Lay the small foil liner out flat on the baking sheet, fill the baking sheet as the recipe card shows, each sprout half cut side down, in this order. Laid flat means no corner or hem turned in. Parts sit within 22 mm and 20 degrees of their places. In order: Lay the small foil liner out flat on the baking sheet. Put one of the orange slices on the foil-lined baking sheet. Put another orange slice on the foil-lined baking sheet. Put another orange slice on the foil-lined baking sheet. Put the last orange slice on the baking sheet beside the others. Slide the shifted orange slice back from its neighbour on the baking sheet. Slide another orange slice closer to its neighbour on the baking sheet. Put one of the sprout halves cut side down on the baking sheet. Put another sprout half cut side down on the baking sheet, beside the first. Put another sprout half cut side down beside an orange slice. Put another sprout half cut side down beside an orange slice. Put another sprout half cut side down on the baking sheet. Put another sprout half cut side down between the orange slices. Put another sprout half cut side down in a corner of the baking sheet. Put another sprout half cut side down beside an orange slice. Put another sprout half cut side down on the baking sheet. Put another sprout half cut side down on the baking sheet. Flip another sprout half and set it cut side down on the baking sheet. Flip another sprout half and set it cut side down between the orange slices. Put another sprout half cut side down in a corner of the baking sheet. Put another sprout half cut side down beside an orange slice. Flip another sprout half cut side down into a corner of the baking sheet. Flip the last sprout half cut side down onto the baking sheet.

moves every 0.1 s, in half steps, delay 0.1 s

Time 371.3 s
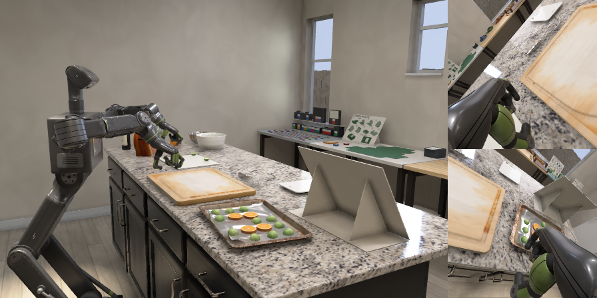C510 R445589625500600500599500512030t515516607i516578608m506544574r490541566l479539559e378542557 L427594779500600500401500488030t516484607i516422608m507456574r490460566l478461560e337553816

L492530604
L490528605
L490528605
L490528605
L492528604
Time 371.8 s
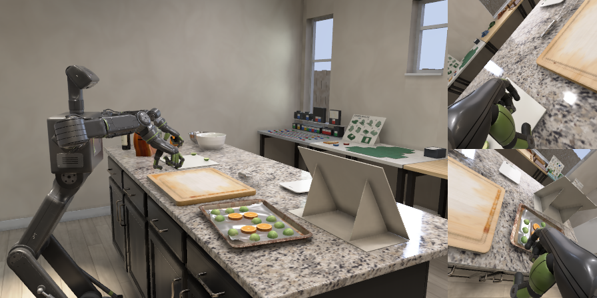C510 R446589625500600500599500512030t515516607i516578608m506544574r490541566l479539559e379542557 L425602808500600500401500488030t516484607i516422608m507456574r490460566l478461560e325560816

L492528604500500500500
L492528602
L492528602
L492528602
L492528602501500498500
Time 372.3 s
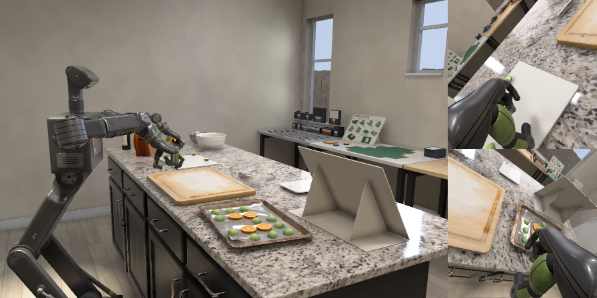C510 R446589625500600500599500512030t515516607i516578608m506544574r490541566l479539559e379542557 L422612839499600499401499487030t516484607i516422608m507456574r490460566l478461560e327559816

L492526596
Re501500502 L493524585e550486500
L495524562
L499516540
L496512514
